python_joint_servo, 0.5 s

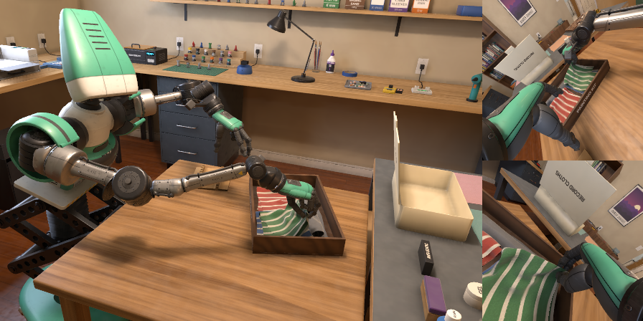R joints 94 6 -44 41 38 -50 5, 846 -67 834, 29 6 -95, 90 31 29, 1, tips 16 41 122, 23 57 124, 6 56 124, -10 43 56, -22 42 51. L joints 115 51 -76 117 67 -75 54, 574 94 931, 12 -7 -99, -96 25 -14, 96, tips 15 12 123, 24 -104 125, 6 -106 125, -10 -40 66, -21 -39 60. Torso joints 99. Base. Camera 856 -1016 1425, -20 89 -42, 97 24 4
right.servo_j([1.633, 0.101, -0.770, 0.713, 0.670, -0.865, 0.093])
right.gripper.move(0.001)
right.move_thumb(0.016, 0.041, 0.122)
right.move_index(0.023, 0.057, 0.124)
right.move_middle(0.006, 0.056, 0.124)
right.move_ring(-0.010, 0.043, 0.056)
right.move_little(-0.022, 0.042, 0.051)
left.servo_j([2.009, 0.894, -1.327, 2.046, 1.176, -1.314, 0.945])
left.gripper.move(0.096)
left.move_thumb(0.015, 0.012, 0.123)
left.move_index(0.024, -0.104, 0.125)
left.move_middle(0.006, -0.106, 0.125)
left.move_ring(-0.010, -0.040, 0.066)
left.move_little(-0.021, -0.039, 0.060)
torso.move(0.099)
base.move(0.000, 0.000, 0.000)

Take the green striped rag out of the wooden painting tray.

right.servo_j([1.655, 0.107, -0.780, 0.765, 0.638, -0.944, 0.137])
right.gripper.move(0.000)
right.move_thumb(0.017, 0.049, 0.118)
right.move_index(0.022, 0.051, 0.122)
right.move_middle(0.005, 0.052, 0.122)
right.move_ring(-0.011, 0.043, 0.056)
left.move_thumb(0.015, 0.012, 0.124)
left.move_index(0.024, -0.105, 0.125)
